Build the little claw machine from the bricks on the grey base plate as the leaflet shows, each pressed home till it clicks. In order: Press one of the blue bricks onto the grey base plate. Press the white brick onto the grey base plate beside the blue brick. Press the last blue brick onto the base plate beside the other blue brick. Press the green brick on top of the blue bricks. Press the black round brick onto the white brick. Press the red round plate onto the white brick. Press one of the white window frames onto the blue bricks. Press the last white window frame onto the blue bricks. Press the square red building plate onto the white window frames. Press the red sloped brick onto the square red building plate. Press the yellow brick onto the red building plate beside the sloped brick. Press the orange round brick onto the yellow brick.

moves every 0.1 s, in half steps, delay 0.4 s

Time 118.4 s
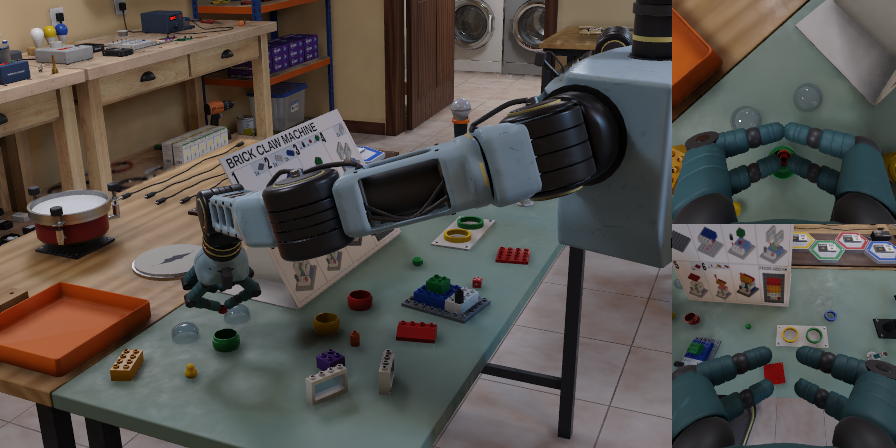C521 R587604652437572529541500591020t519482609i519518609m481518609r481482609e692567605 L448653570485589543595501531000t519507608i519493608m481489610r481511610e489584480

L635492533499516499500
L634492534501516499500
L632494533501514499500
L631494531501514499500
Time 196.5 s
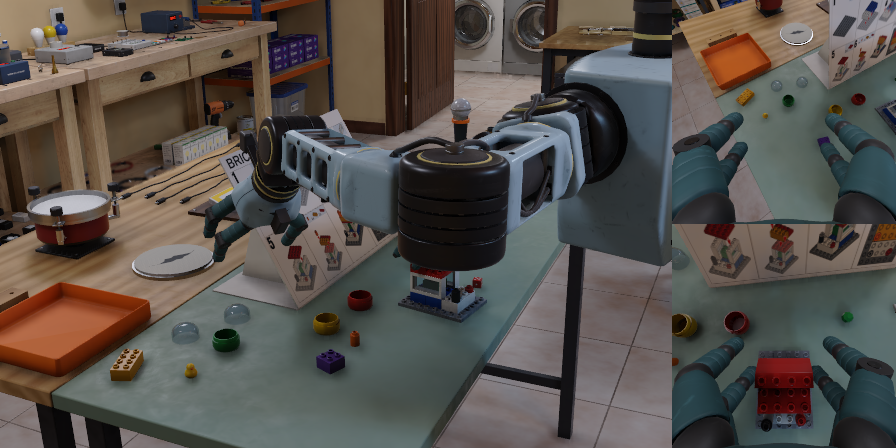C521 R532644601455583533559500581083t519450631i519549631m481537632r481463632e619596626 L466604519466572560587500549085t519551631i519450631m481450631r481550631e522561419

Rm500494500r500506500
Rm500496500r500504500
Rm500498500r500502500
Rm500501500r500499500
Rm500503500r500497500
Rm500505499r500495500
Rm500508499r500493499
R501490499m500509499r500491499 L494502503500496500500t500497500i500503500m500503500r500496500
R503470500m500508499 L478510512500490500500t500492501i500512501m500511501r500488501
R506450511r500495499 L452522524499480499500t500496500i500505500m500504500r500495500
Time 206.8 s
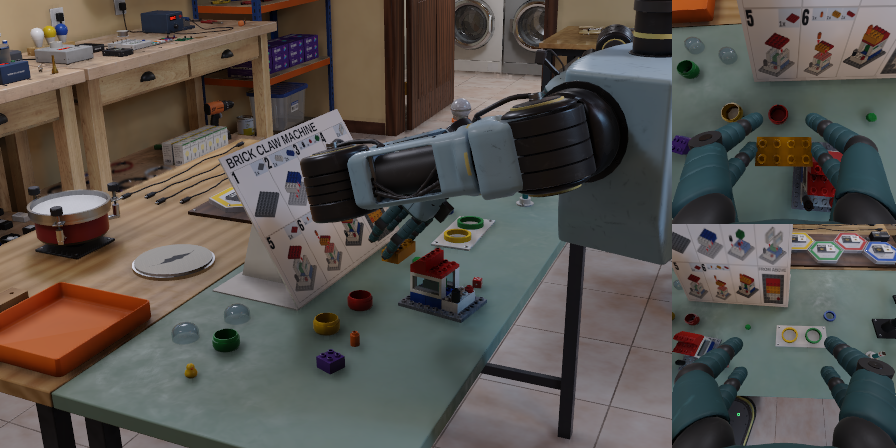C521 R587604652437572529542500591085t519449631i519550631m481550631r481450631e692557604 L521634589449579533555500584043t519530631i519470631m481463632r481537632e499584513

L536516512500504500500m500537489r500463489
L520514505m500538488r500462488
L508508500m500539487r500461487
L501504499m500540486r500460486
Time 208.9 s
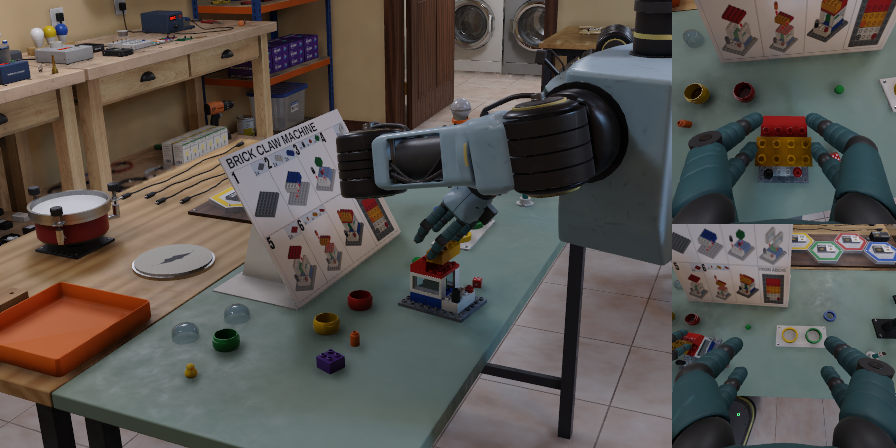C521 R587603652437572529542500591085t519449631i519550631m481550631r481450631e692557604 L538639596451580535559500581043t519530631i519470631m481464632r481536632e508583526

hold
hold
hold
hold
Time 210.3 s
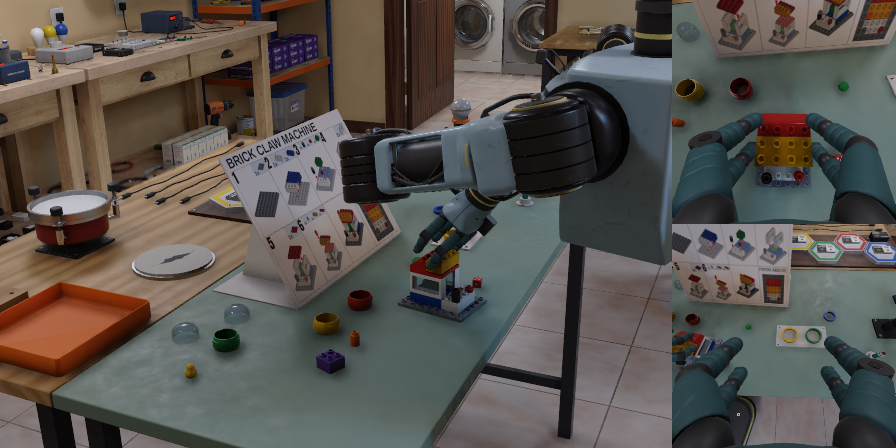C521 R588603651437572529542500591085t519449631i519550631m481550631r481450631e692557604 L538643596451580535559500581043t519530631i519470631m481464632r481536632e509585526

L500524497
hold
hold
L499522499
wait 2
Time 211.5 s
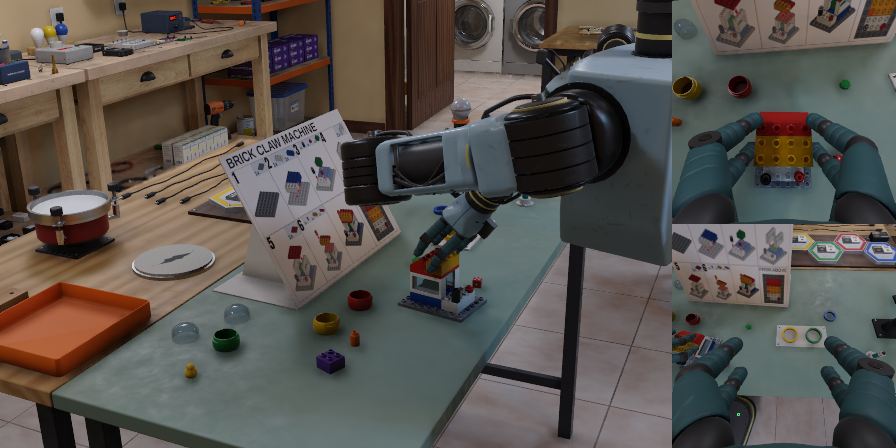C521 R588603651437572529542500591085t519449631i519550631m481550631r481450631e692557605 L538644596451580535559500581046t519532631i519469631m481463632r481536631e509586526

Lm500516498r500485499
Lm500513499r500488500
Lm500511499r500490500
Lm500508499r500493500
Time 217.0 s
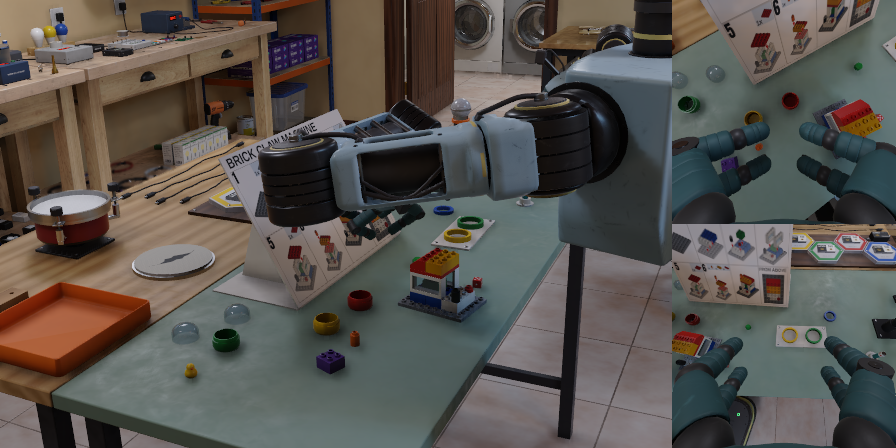C521 R587603652437572529542500591085t519449631i519550631m481550631r481450631e692557604 L509626573477587544588500547025t519521609i519480609m481480609r481520609e487575480

L480550481499510499500
L484542485
L488542486500504500500
L490538487
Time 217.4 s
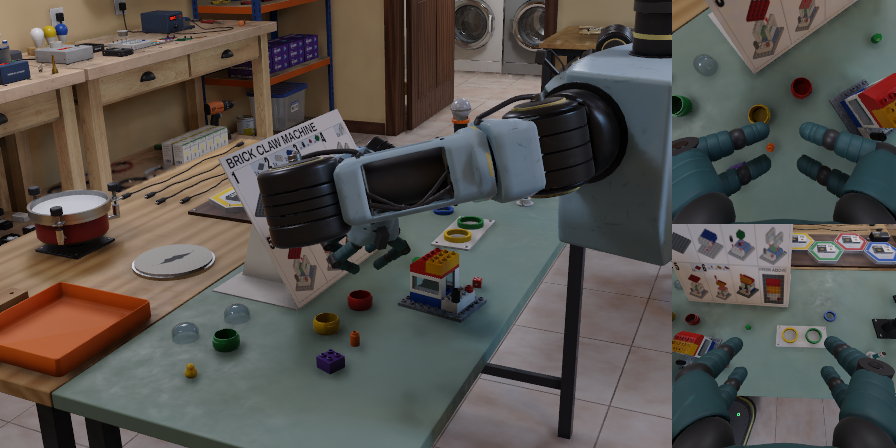C521 R587603652437572529542500591085t519449631i519550631m481550631r481450631e692557604 L504639568483588544593500536025t519521610i519480609m481480609r481521609e488578472

L493534490500504500500
L496526493
L497516497
L500508497
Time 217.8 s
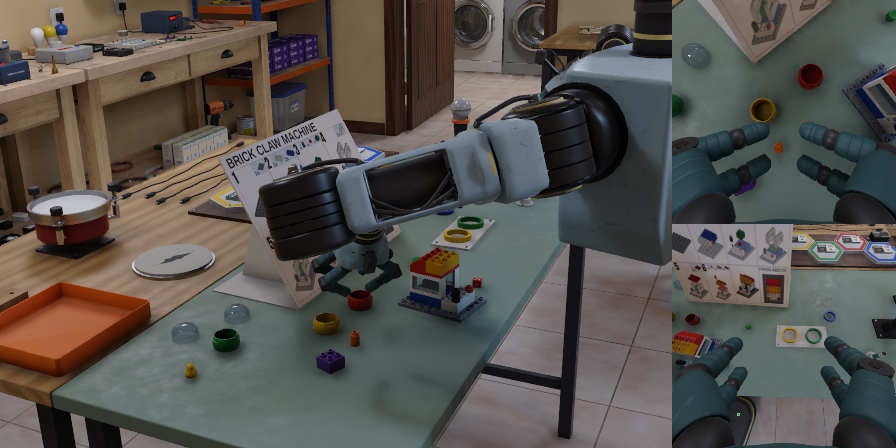C521 R587603652437572529542500591085t519449631i519550631m481550631r481450631e692557604 L501647565486589544595499532025t519521610i519480609m481480609r481521609e489580469

L501504499
hold
hold
hold
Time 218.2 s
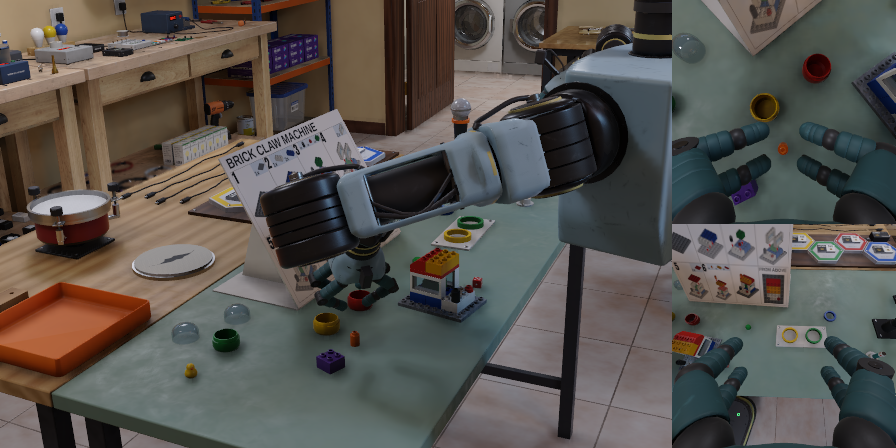C521 R587603652437572529542500591085t519449631i519550631m481550631r481450631e692557604 L499652564487589544595499530025t519521610i519480609m481480609r481521609e489582469

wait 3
L500516497497500500500
L500532497
L500546497
L499548499
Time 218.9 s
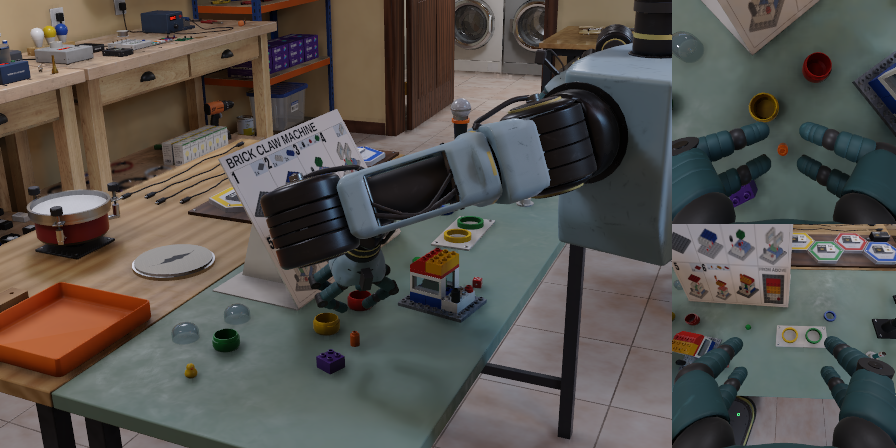C521 R587603652437572529542500591085t519449631i519550631m481550631r481450631e692557604 L500653565487589544595499530025t519521610i519480609m481480609r481521609e489582469

L499544499
L501536499
L501524499
hold
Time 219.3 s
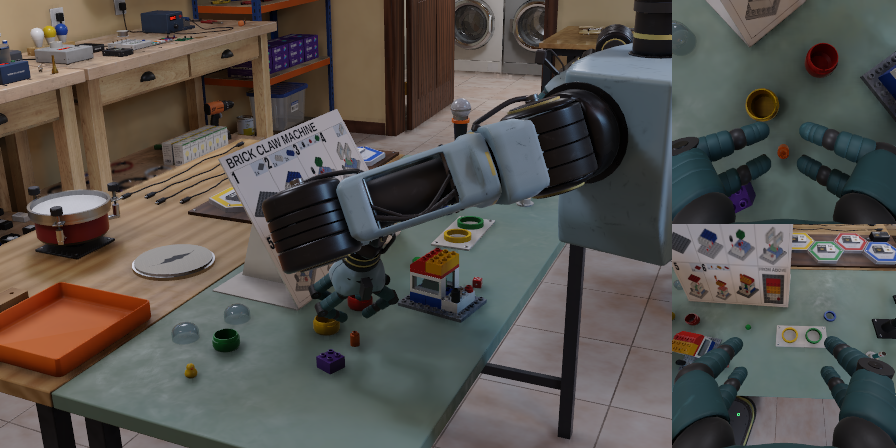C521 R587603652437572529542500591085t519449631i519550631m481550631r481450631e692557604 L499658564487589543595500530025t519521610i519480609m481480609r481521609e490584470

hold
Lt500495500i500505500m500505500r500495500
hold
Lt500494500i500505500m500505500r500495500
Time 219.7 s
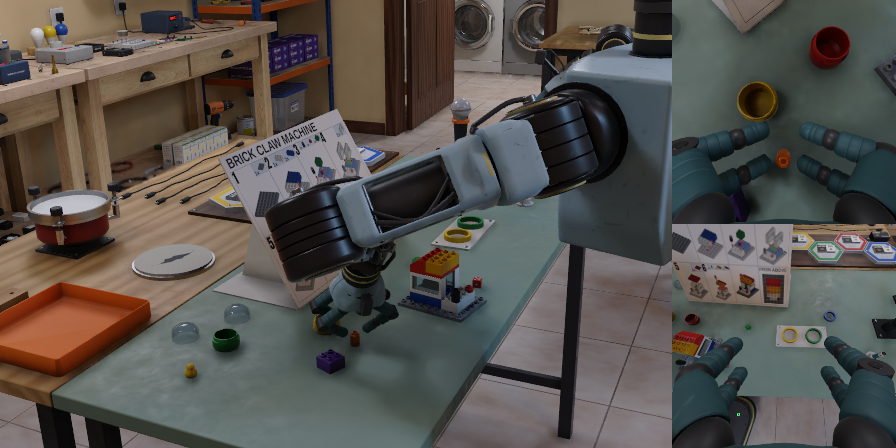C521 R587603652437572529542500591085t519449631i519550631m481550631r481450631e692557604 L499664565487589543595500530025t519521610i519480609m481480609r481521609e490587471

Lt500494500i500505500m500505500r500495500
Lt500495500i500505500m500505500r500495500
Lt500494499i500505500m500505500r500495500
Lt500494499i500505500m500505500r500495500
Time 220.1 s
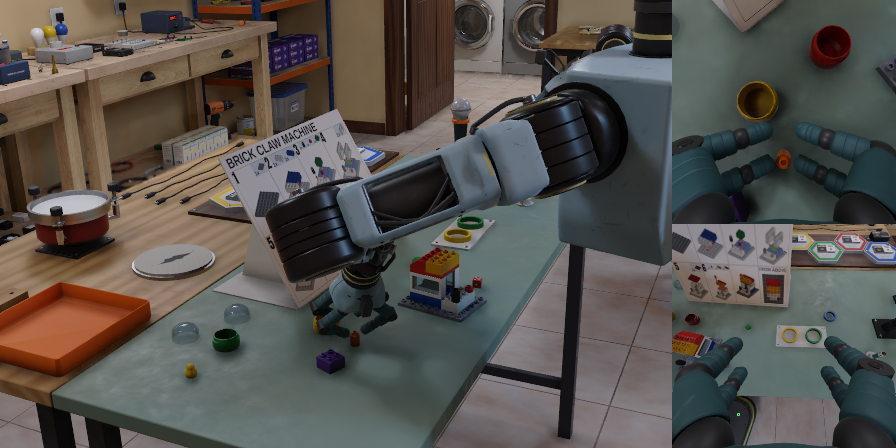C521 R587603652437572529542500591085t519449631i519550631m481550631r481450631e692557604 L499664565487589543595500530017t519517610i519483609m481484609r481517609e490587472

Lt500495500i500505500m500501500r500500501
L500500497t500495500i500505500m500499500r500501500
Lt500497500i500505500
Lt500500499i500502498m500503498r500497498
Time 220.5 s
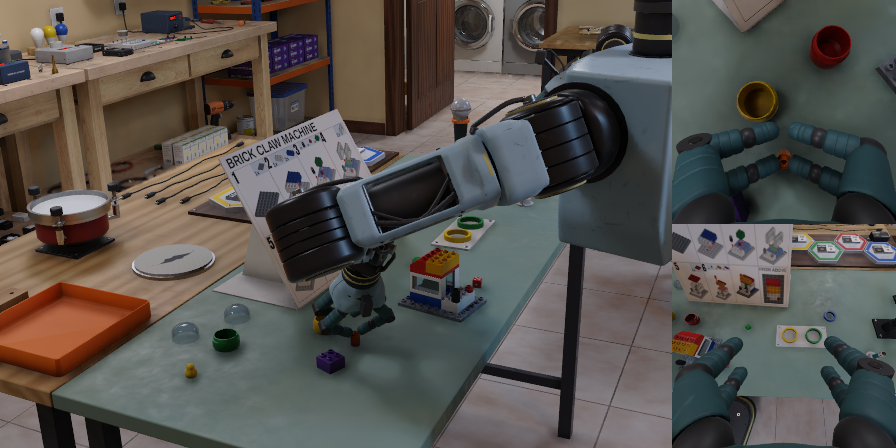C521 R587603652437572529542500591085t519449631i519550631m481550631r481450631e692557604 L499664565487589543595500530005t519510609i519489609m481489609r481512609e490587472

L500494497
L500488497t500499498i500502497m500505498r500495498
L501480499t500498499m500504499r500496499
L501478499i500502499
L501482499
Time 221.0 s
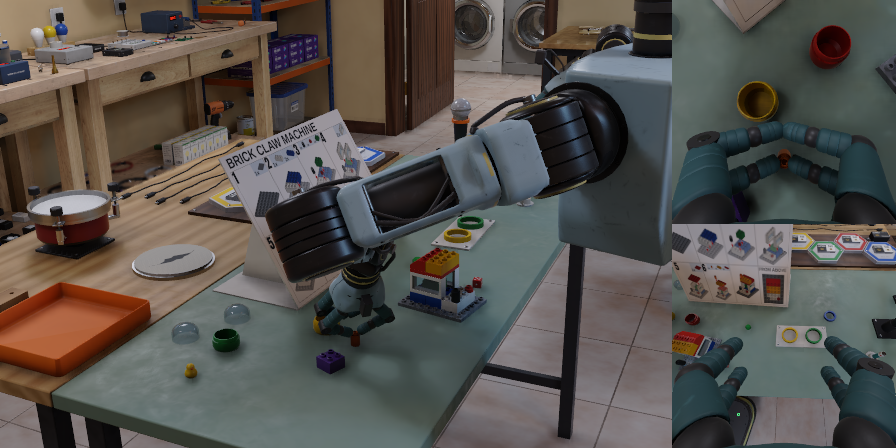C521 R587603652437572529542500591085t519449631i519550631m481550631r481450631e692557604 L499664565487589543595500530000t519506610i519493610m481489609r481512609e490587472

hold
hold
hold
hold
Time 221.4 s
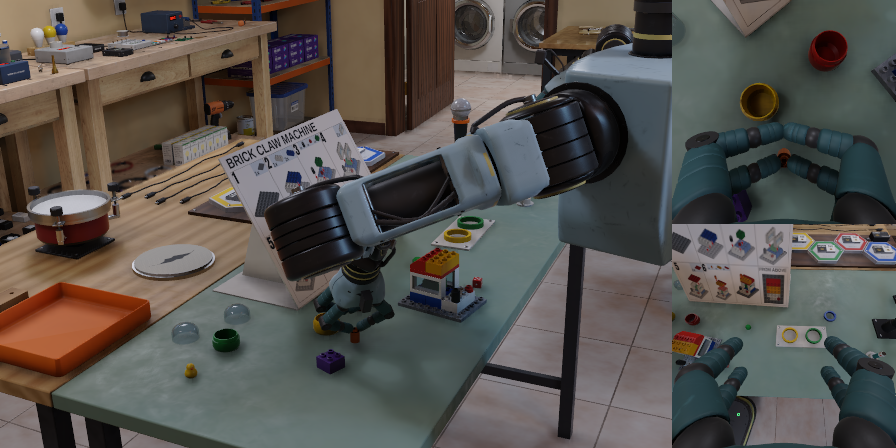C521 R587603652437572529542500591085t519449631i519550631m481550631r481450631e692557604 L499662564487589543595500530000t519506609i519493608m481490610r481511610e490586471

hold
hold
L499500499
hold
Li500501499
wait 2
Lt500501500i500500499m500503498r500497498
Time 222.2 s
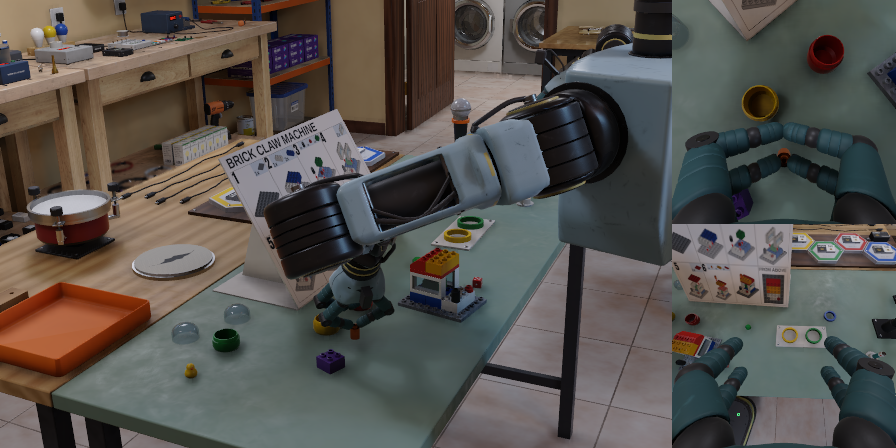C521 R587603652437572529542500591085t519449631i519550631m481550631r481450631e692557604 L499661564487589543595500530000t519506609i519493609m481490610r481511610e490585471

Lt500506500i500496499m500499498r500501498
Lt500511500i500491500m500494499r500505499
Lt500511500i500491500m500493499r500507499
Lr500506500
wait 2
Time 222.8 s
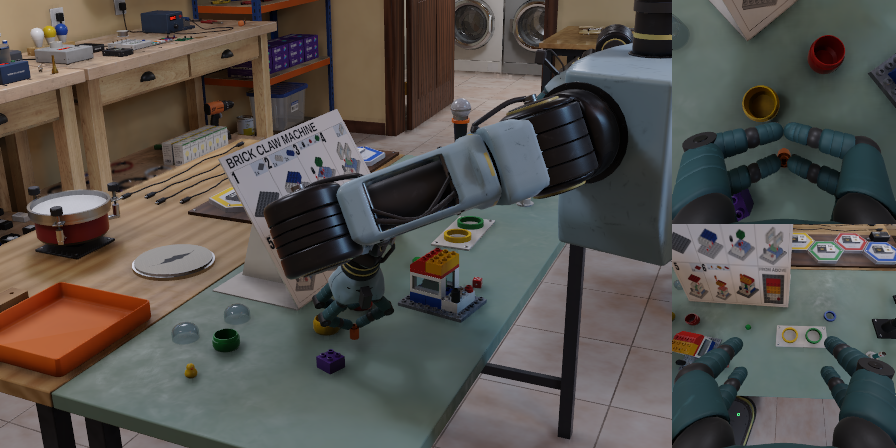C521 R587603652437572529542500591085t519449631i519550631m481550631r481450631e692557604 L499661564487589543595500530002t519509609i519491608m481489609r481511609e490585471

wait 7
L501490499t500502500i500497500m500497500r500503500e497490503
L501480499
L501468499r500502500
L500464497501502501500
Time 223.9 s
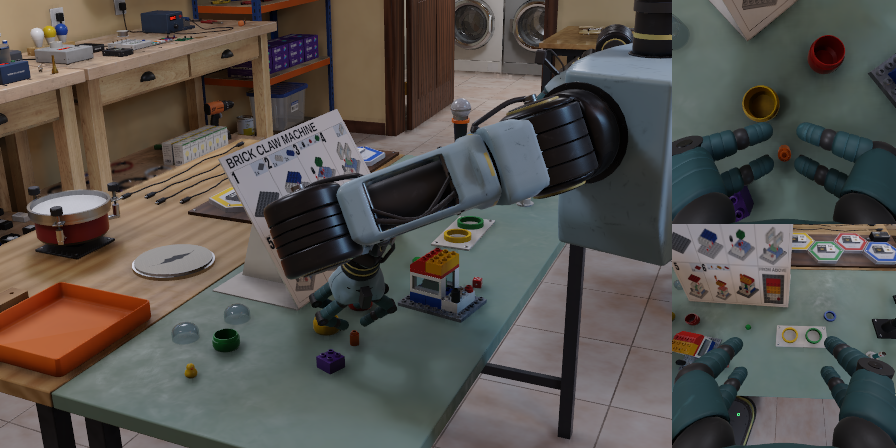C521 R587603652437572529542500591085t519449631i519550631m481550631r481450631e692557604 L499661564487589543595500530019t519518609i519483609m481483609r481518609e490585471

L503466497
L501472499
L501480499
hold
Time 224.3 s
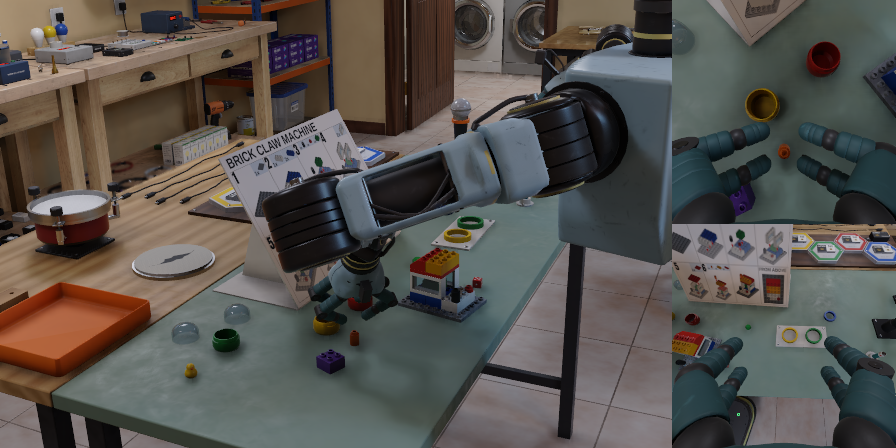C521 R587603652437572529542500591085t519449631i519550631m481550631r481450631e692557604 L499657565486589543595500530024t519520609i519480609m481480609r481520609e490584471

hold
hold
hold
L500516500
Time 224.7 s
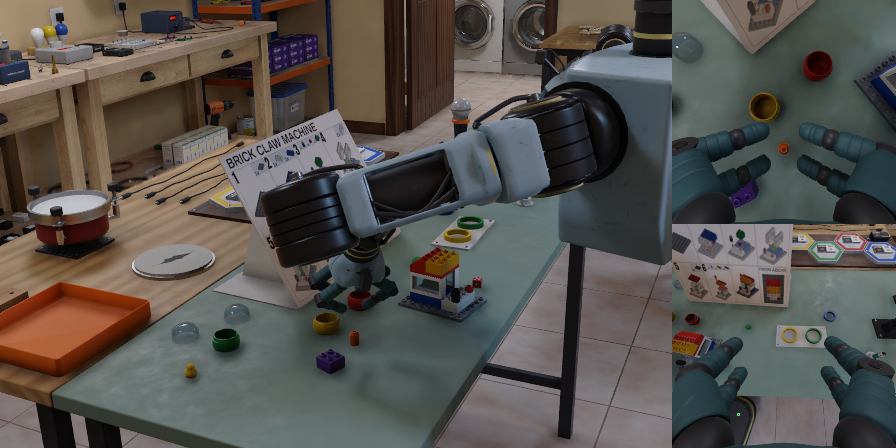C521 R587603652437572529542500591085t519449631i519550631m481550631r481450631e692557604 L499653564486589544596500529024t519520609i519480609m481480609r481520609e489582469

L500534500
L500548500500498500500
L500550500
L500546500
L500538497500500500500
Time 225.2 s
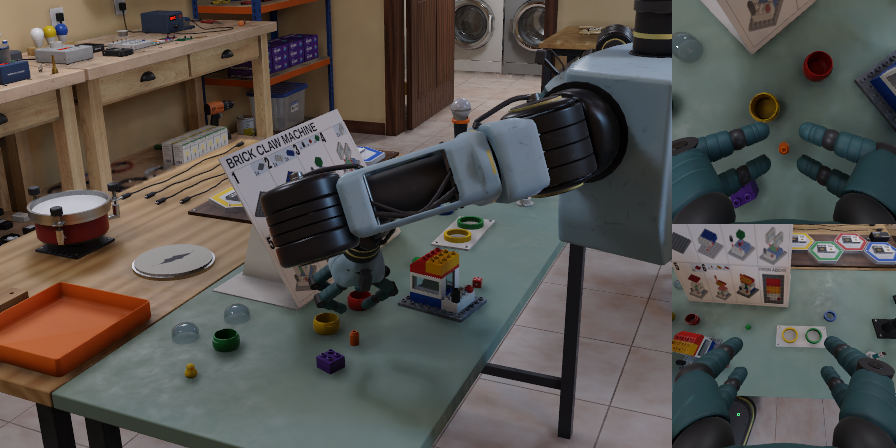C521 R587603652437572529542500591085t519449631i519550631m481550631r481450631e692557604 L499654565486589544596500529024t519520609i519480609m481480609r481520609e489582469

L503524497
hold
hold
Lt500495500i500505500m500505500r500495500
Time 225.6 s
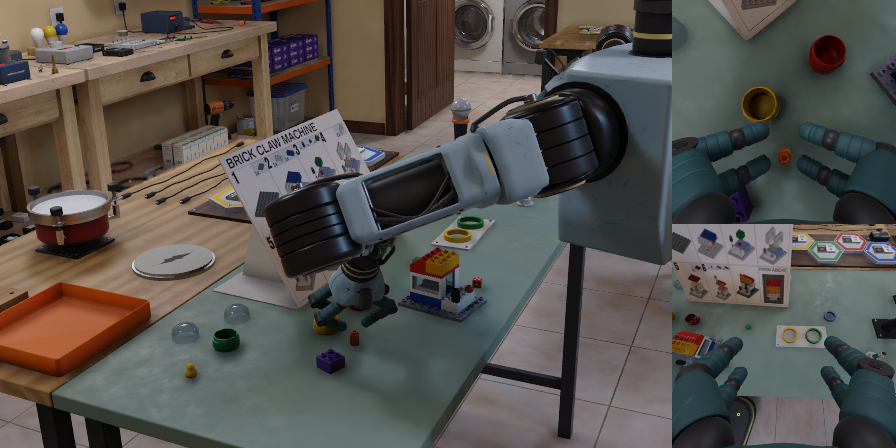C521 R587603652437572529542500591085t519449631i519550631m481550631r481450631e692557604 L499662565486589543595500530024t519520609i519480609m481480609r481520609e490585471

hold
Lt500495500r500495500
Lt500495500i500505500m500505500r500495500
Lt500495500i500505500m500505500r500495500
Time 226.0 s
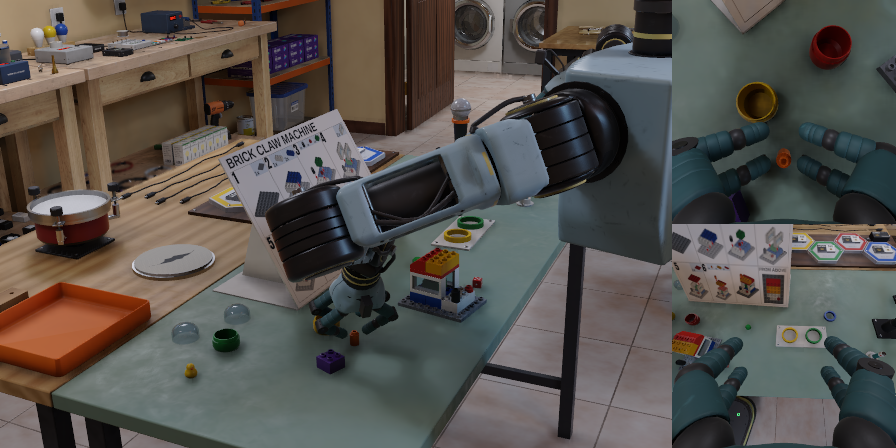C521 R587603652437572529542500591085t519449631i519550631m481550631r481450631e692557604 L499665565486589543595500530024t519520609i519480609m481480609r481520609e490587472

Lt500495500m500505500r500495500
Lt500495500i500505500m500505500r500495500
Lt500495500i500505500m500499500r500501500
Lt500495501m500499500r500501500
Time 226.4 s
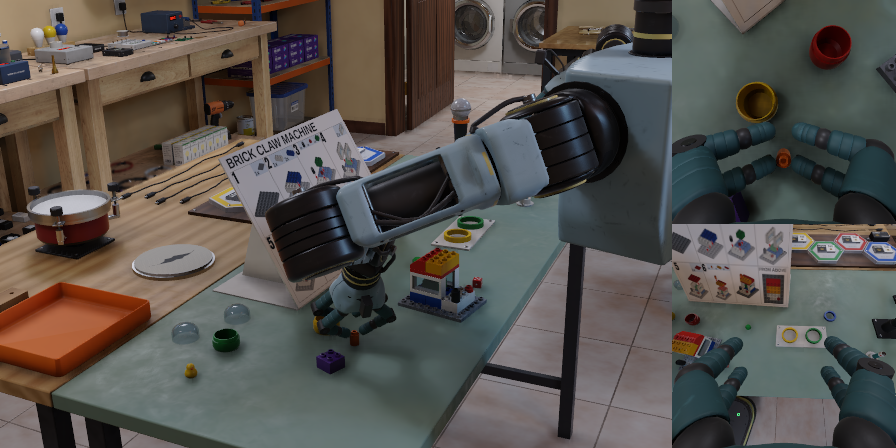C521 R587603652437572529542500591085t519449631i519550631m481550631r481450631e692557604 L499665565486589543595500530011t519513609i519486609m481486609r481514609e490587472

Lt500496500i500505500
Lt500500499i500500499m500501499r500498499
L499494499t500500498i500502498m500503498r500497498
L499488499i500501498
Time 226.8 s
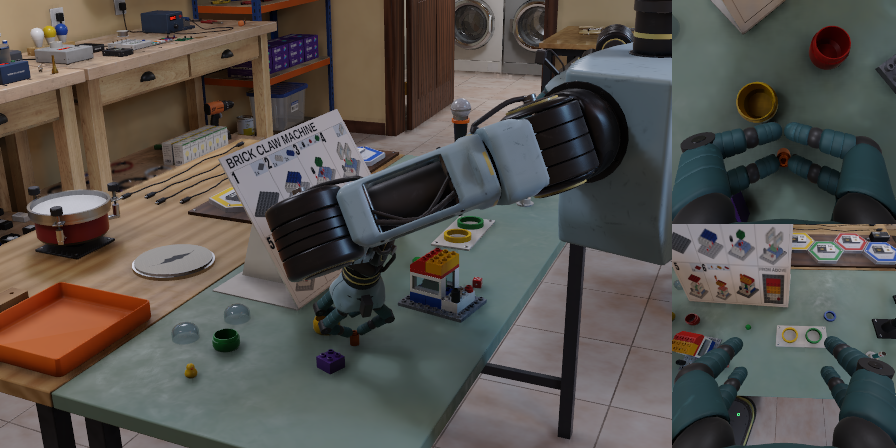C521 R587603652437572529542500591085t519449631i519550631m481550631r481450631e692557604 L499664565486589543595500530000t519507609i519491609m481488609r481512609e490587472

L499480499t500498498i500503498m500504498r500496498
L501478499t500498499i500502499m500502499r500498499
L501482499t500499500m500502500
Lt500499500
hold
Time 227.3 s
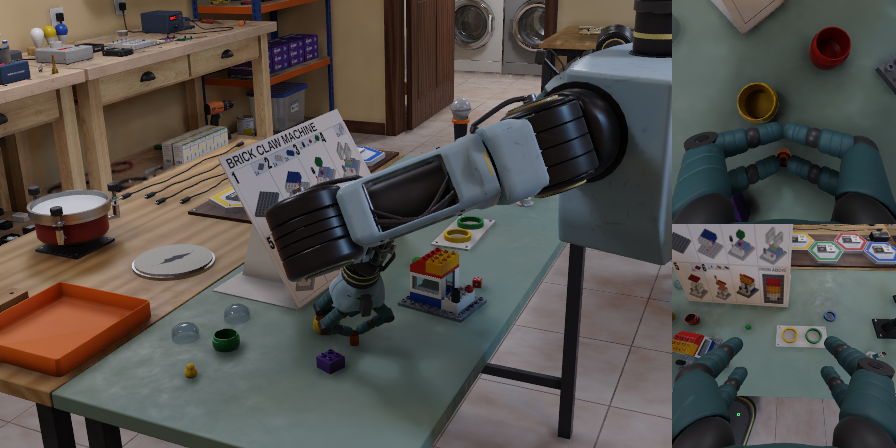C521 R587603652437572529542500591085t519449631i519550631m481550631r481450631e692557604 L499664565486589543595500530000t519506608i519492608m481489608r481511608e490586472

hold
hold
L503482500
L509464505
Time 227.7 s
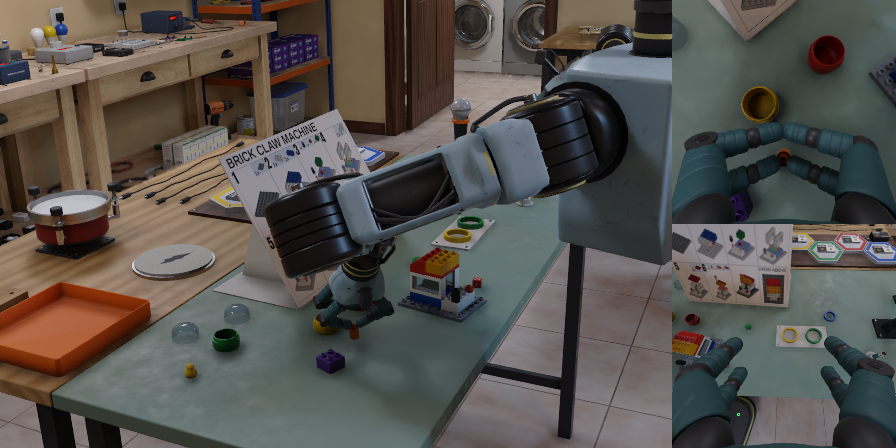C521 R587603652437572529542500591085t519449631i519550631m481550631r481450631e692557604 L499661565486589543595500530000t519506609i519493608m481489609r481511608e490585471

L529444519500498500500
L550436537e492486545
L572436552500494500500e493488571
L583438563500492500500e499496591
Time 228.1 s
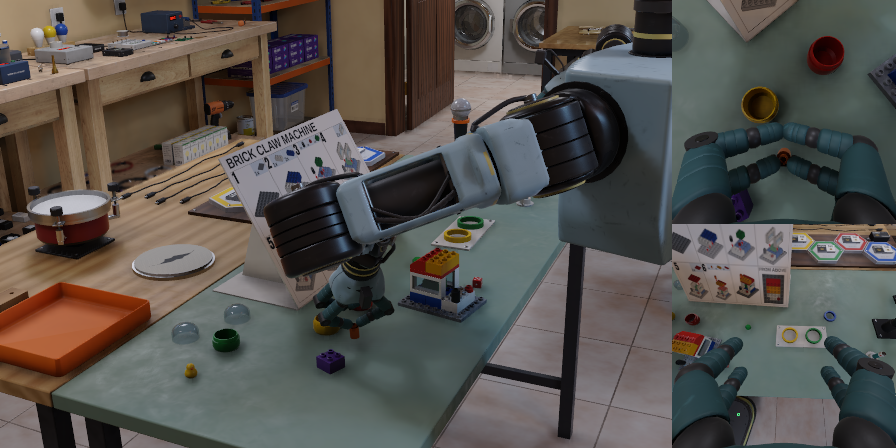C521 R587603652437572529542500591085t519449631i519550631m481550631r481450631e692557604 L499660565486589543595500530000t519506609i519493608m481489609r481511608e490585471

L589442569500492500500
L593446570500492500500
L595450569500492500500
L590456567500492500500
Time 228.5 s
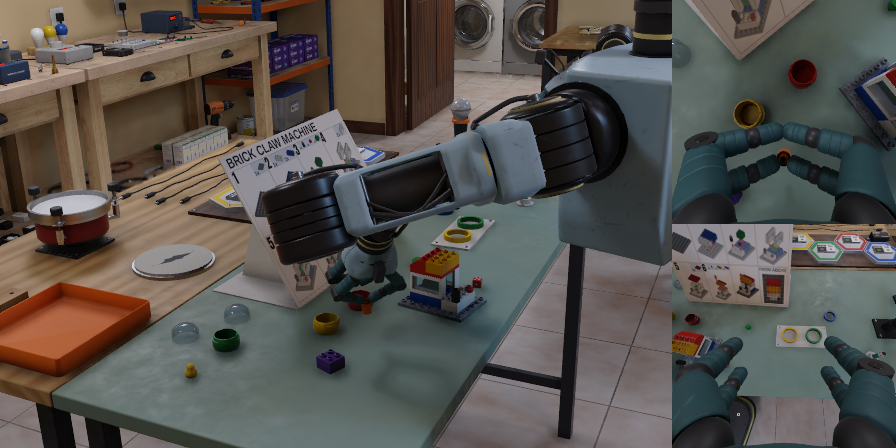C521 R587603651437572529542500591085t519449631i519550631m481550631r481450631e692557604 L506651570486589543595500531000t519506609i519493608m481489609r481511608e489583477

L580464558500494500500
L567476548500496500500
L552492536
L537506525503498500500
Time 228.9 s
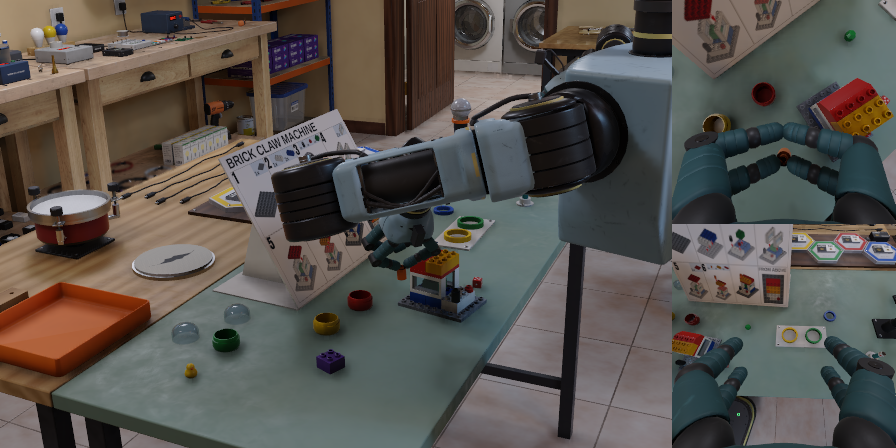C521 R587603652437572529542500591085t519449631i519550631m481550631r481450631e692557604 L521642582484589542593500536000t519506609i519493608m481489609r481511608e491583494

L522510515
L511510505
L503506500500500500500
hold
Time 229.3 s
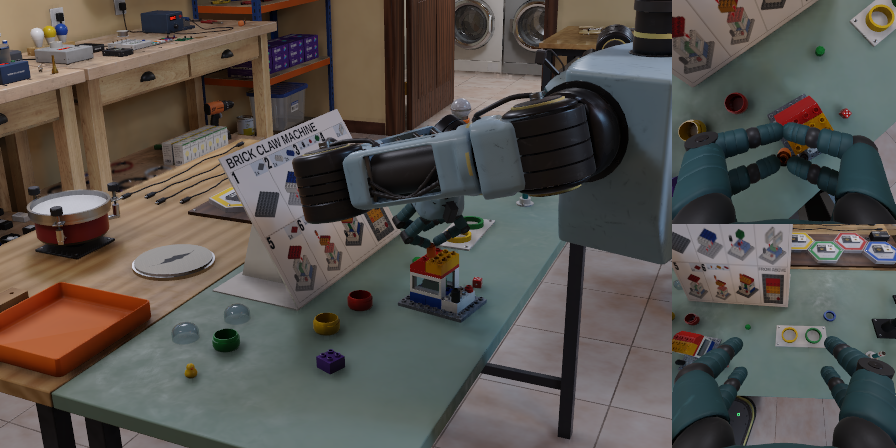C521 R587604652437572529542500591085t519449631i519550631m481550631r481450631e692557604 L534637591482590541592501539000t519506609i519493608m481489609r481511608e496584509

L500502497
hold
hold
hold
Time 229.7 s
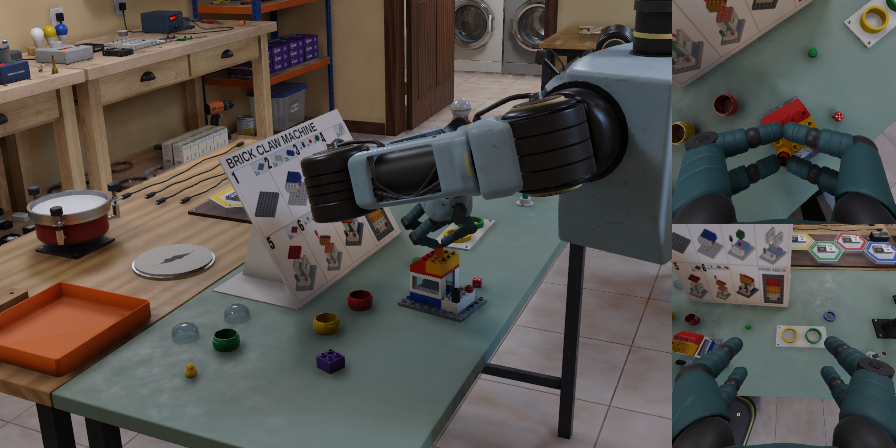C521 R587603652437572529542500591085t519449631i519550631m481550631r481450631e692557604 L536639594482589541592500540000t519506609i519493608m481489609r481511608e498585512

hold
L501500496
hold
L501502496
L500504497
L500504497
hold
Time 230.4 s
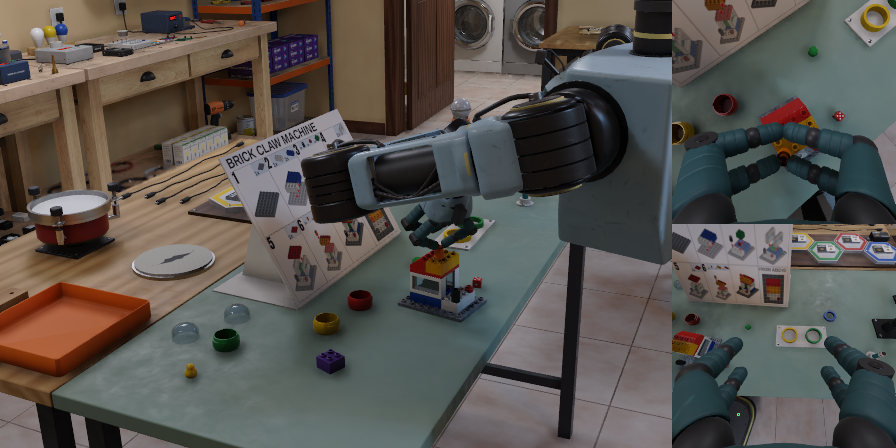C521 R587603652437572529542500591085t519449631i519550631m481550631r481450631e692557604 L536639594482589541592500540000t519506609i519493608m481489609r481511608e498585512

hold
hold
hold
L500502497
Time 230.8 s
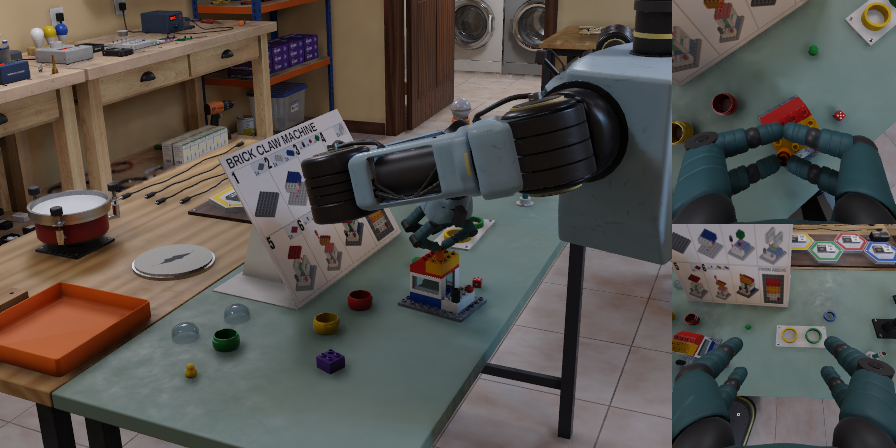C521 R587603652437572529542500591085t519449631i519550631m481550631r481450631e692557604 L536640593482589541592500540000t519506609i519493608m481489609r481511608e498585512

L500508497
L500514497
L500516497
L500518497
L500518497
hold
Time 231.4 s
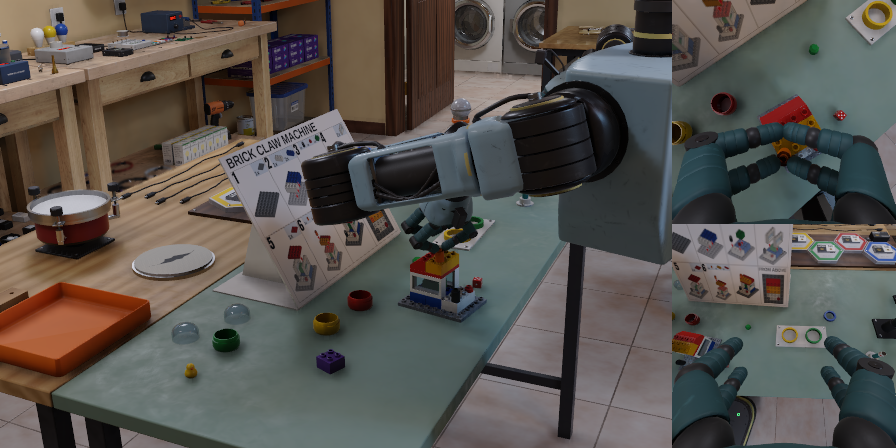C521 R587603652437572529542500591085t519449631i519550631m481550631r481450631e692557604 L536641593482589541592500540000t519506609i519493608m481489609r481511608e498586511

Lm500502500
hold
L500514497
hold
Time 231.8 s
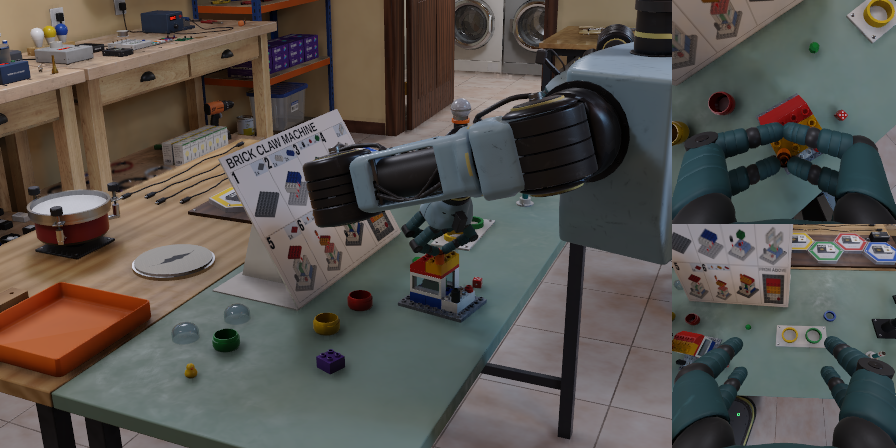C521 R588603651437572529542500591085t519449631i519550631m481550631r481450631e692557604 L537642593482589541592500540000t519506609i519493608m481489607r481511607e498586511

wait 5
L500500497
hold
L500500497t500502500i500499500m500500501r500500501
R500498497 Lt500508501i500493501m500496502r500504502
Lt500511501i500490501m500493502r500507502
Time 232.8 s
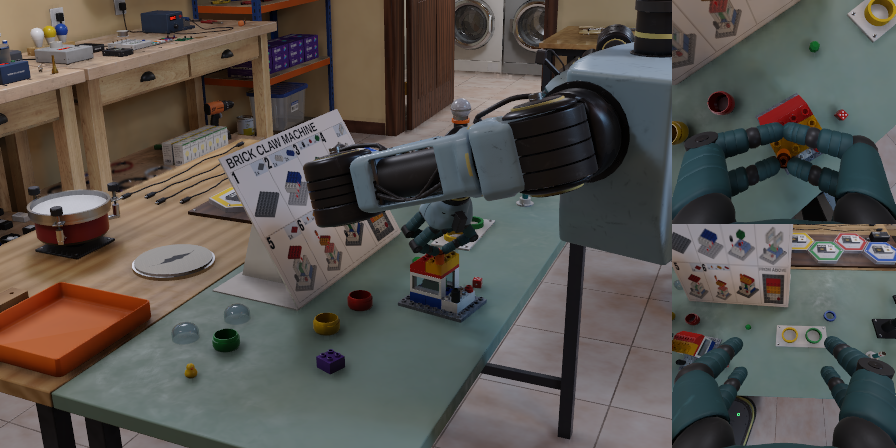C521 R587603652437572529542500591085t519449631i519550631m481550631r481450631e692557605 L537642593482590541592500539000t519506609i519493608m481489607r481511607e499586512

Lt500510500
Lm500495501r500505501
Lm500498500r500502500
hold
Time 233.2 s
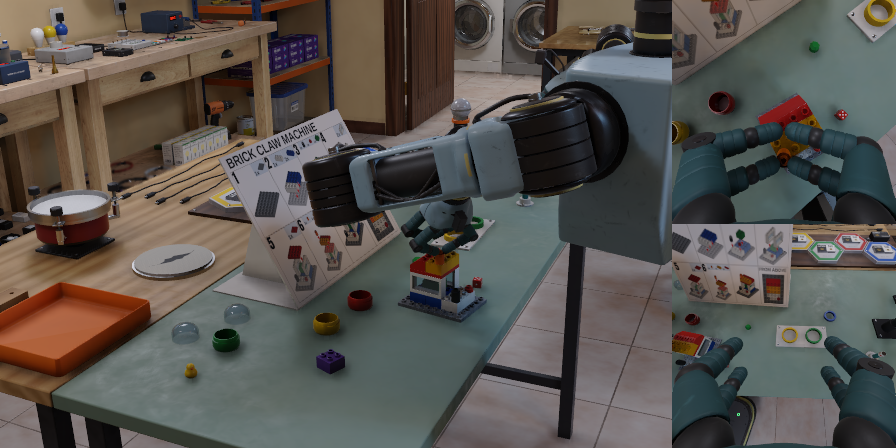C521 R587603652437572529542500591085t519449631i519550631m481550631r481450631e692557604 L537642593482590541592500540005t519510609i519489609m481488608r481512608e498586512

Li500499500
L500498497
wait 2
L500478494
L503456491t500506500i500494500m500494500r500506500
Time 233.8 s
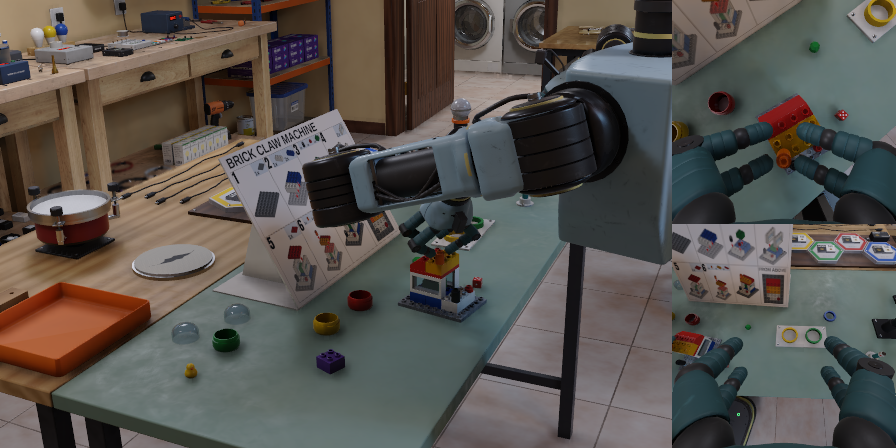C521 R587603652437572529542500591085t519449631i519550631m481550631r481450631e692557604 L537642593482589541592500540020t519518609i519482609m481482609r481518609e498587512

L508424480t500512505i500488505m500488505r500512505
L515402464
L520390453r500508504
L522390446
L519408452
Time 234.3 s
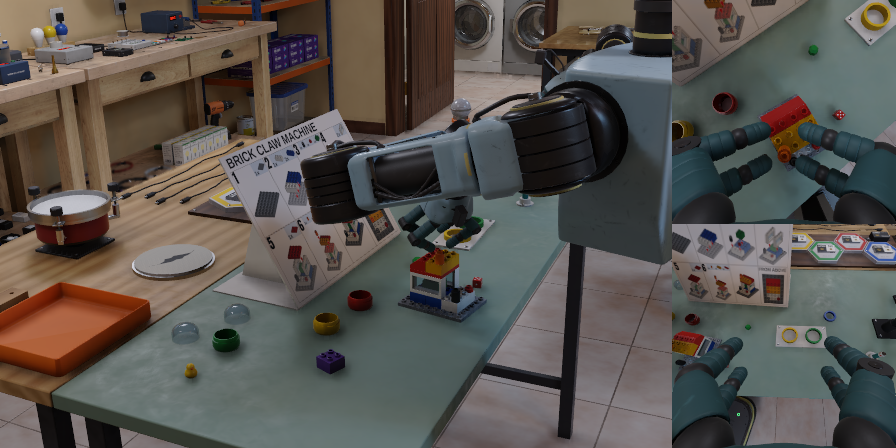C521 R587604652437572529542500591085t519449631i519550631m481550631r481450631e692557604 L537638593482589541592500539026t519521609i519479610m481479609r481520609e498585511

L515430462
L509458476
hold
hold
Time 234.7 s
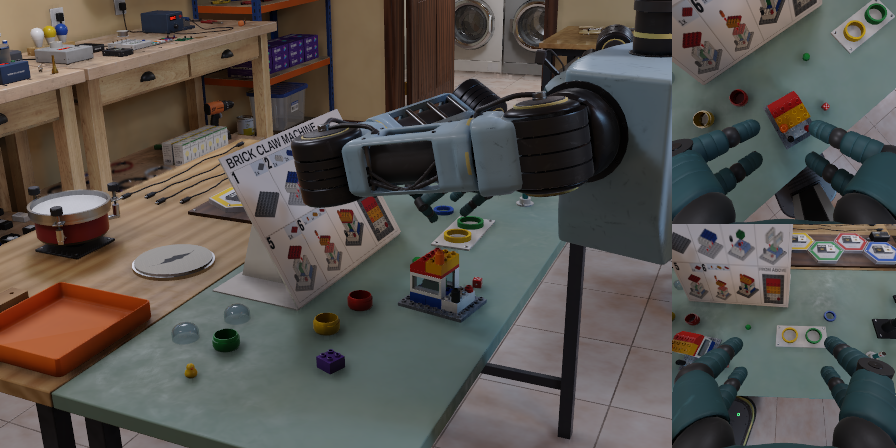C521 R587603652437572529542500591085t519449631i519550631m481550631r481450631e692557604 L540620586482589542592500540043t519530614i519470614m481470614r481530614e495578510

L501498496
hold
hold
hold
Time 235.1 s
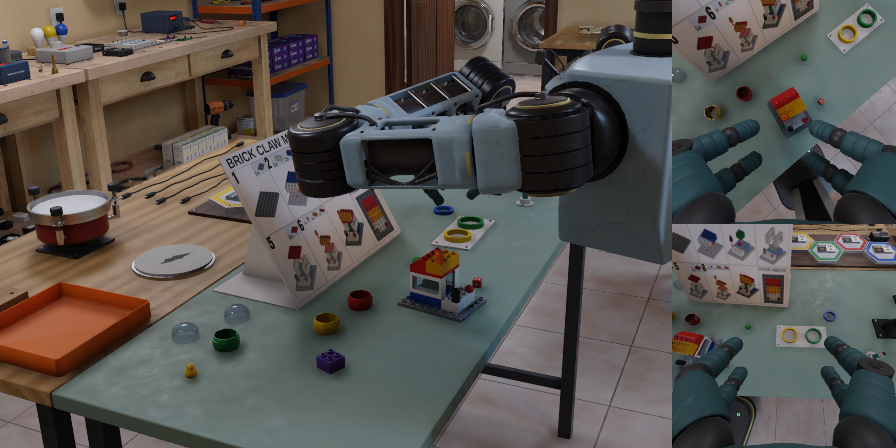C521 R587604652437572529542500591085t519449631i519550631m481550631r481450631e692557604 L541613582482589541592500540043t519530614i519470614m481470614r481530614e494574509

hold
hold
hold
hold
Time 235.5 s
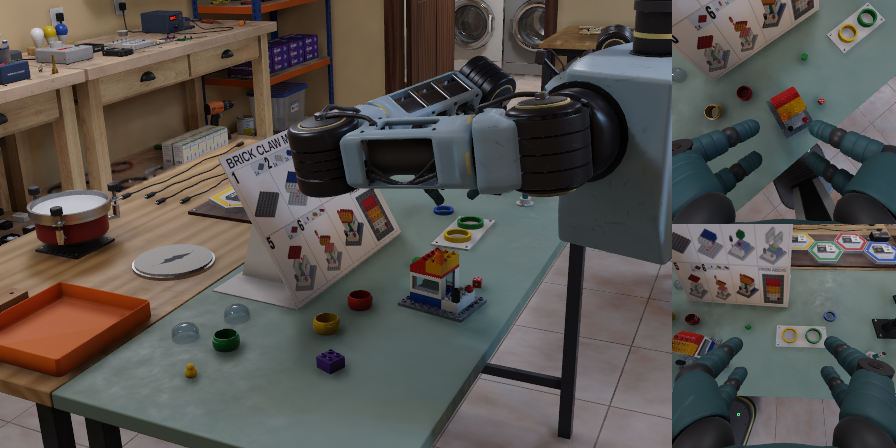C521 R587604652437572529542500591085t519449631i519550631m481550631r481450631e692557604 L541613582482589541592500540043t519530614i519470614m481470614r481530614e494574509

hold
hold
hold
hold
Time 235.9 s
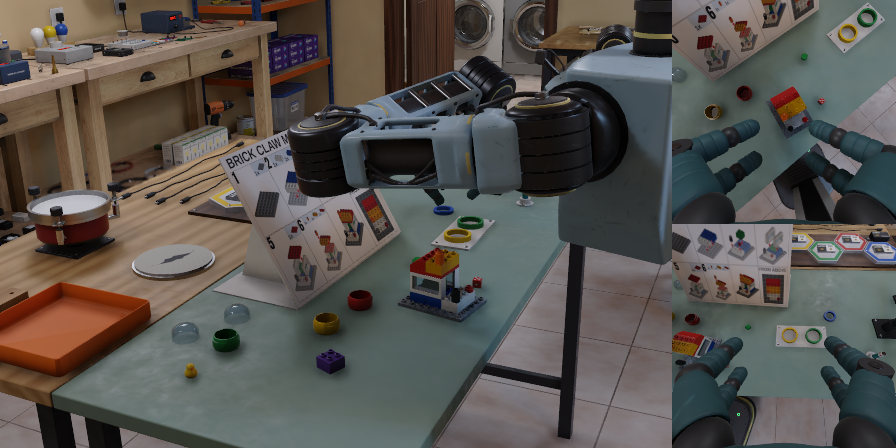C521 R587604652437572529542500591085t519449631i519550631m481550631r481450631e692557604 L541613582482589541592500540043t519530614i519470614m481470614r481530614e494574509

done
